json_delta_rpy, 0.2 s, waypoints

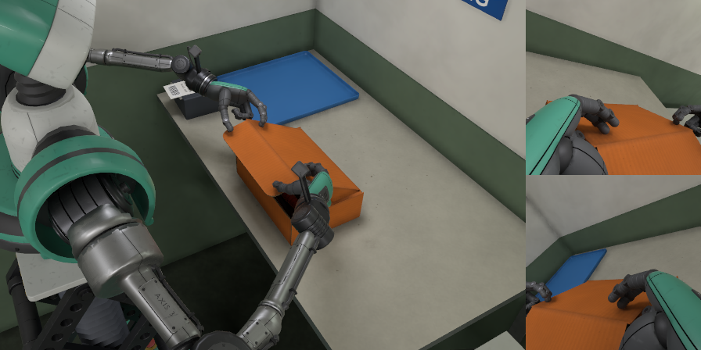R 441 -111 186, -12 90 -43, 99 12 -3, 66, tips 15 6 124, 23 87 125, 6 87 125, -10 40 66, -22 39 60. L 440 109 187, -15 -89 -42, -99 15 3, 66, tips 15 -6 125, 24 -87 126, 6 -86 125, -10 -40 66, -21 -39 60. Base. Camera -5 -806 957, 35 65 -68, 88 -48 -1

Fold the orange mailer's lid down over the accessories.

{"right": {"position": {"x": 3.4, "y": 0.8, "z": -4.4}, "rotation": {"roll": 0.3, "pitch": -4.7, "yaw": 0.0}, "thumb": {"thumb_x": 0.0, "thumb_y": -0.1, "thumb_z": 0.0}, "index": {"index_x": 0.0, "index_y": -0.5, "index_z": 0.0}, "middle": {"middle_x": -0.1, "middle_y": 0.2, "middle_z": 0.0}, "ring": {"ring_x": 0.0, "ring_y": 0.0, "ring_z": 0.1}, "little": {"little_x": 0.2, "little_y": 0.0, "little_z": 0.0}}, "left": {"position": {"x": 3.8, "y": -0.6, "z": -4.4}, "rotation": {"roll": -0.2, "pitch": -4.5, "yaw": 0.0}, "grip": 0.68, "thumb": {"thumb_x": 0.4, "thumb_y": -0.9, "thumb_z": -0.2}, "index": {"index_x": -0.1, "index_y": 0.8, "index_z": 0.0}, "middle": {"middle_x": -0.4, "middle_y": 0.3, "middle_z": 0.1}, "ring": {"ring_x": 0.0, "ring_y": 0.0, "ring_z": 0.1}, "little": {"little_x": -0.2, "little_y": 0.0, "little_z": 0.2}}, "base": {"forward": 0.1, "left": 0.0, "turn_left": 0.0}}
